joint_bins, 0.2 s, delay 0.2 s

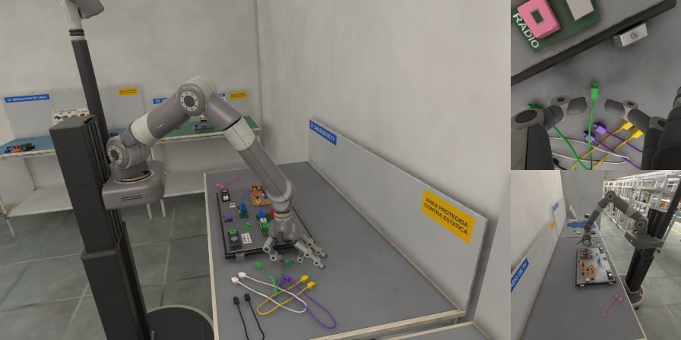R joints 38 54 11 96 -26 33 4, 570 -294 24, 5 -3 -100, 87 -49 6, 25, tips 0 -25 158, 30 125 157, 0 23 160, -30 125 157. Torso joints 882. Base. Camera 302 -1188 739, 18 92 -36, 98 -21 -6

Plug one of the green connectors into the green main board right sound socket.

127 132 127 126 128 125 130 42 128 128 128 128 128 128 128 128 128 128 128 128 128 128 128 128
